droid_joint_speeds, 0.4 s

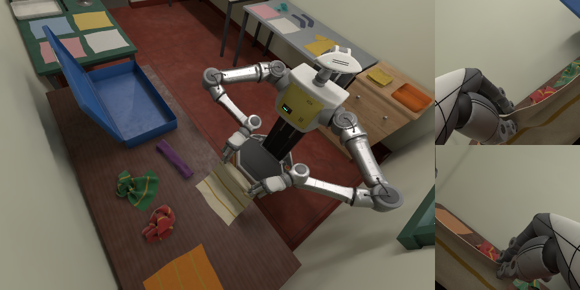R joints 77 47 -90 127 -1 -87 105, 648 -35 925, 61 7 -79, 78 9 62, 0, tips 18 46 136, 26 57 136, 7 55 137, -11 46 60. L joints 67 72 -84 125 -10 -48 103, 670 170 926, 59 -19 -78, -74 25 -62, 0, tips 18 -47 133, 26 -60 135, 7 -58 134, -11 -47 60. Torso joints 578. Base. Camera 1072 199 1776, -44 -32 -84, -74 66 14

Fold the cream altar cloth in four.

[0.25, 0.06, 0.27, -0.20, 0.74, 0.19, -0.24, 1.00, 0.000, 0.000, 0.000, 0.000, 0.000, 0.000, 0.000, 0.000, 0.000, 0.000, 0.000, 0.000, 0.55, -0.05, -0.11, -0.16, 0.97, 0.10, -0.42, 1.00, 0.000, 0.000, 0.000, 0.000, 0.000, 0.000, 0.000, 0.000, 0.000, 0.000, 0.000, 0.000, -0.003, 0.000, 0.000, 0.000]
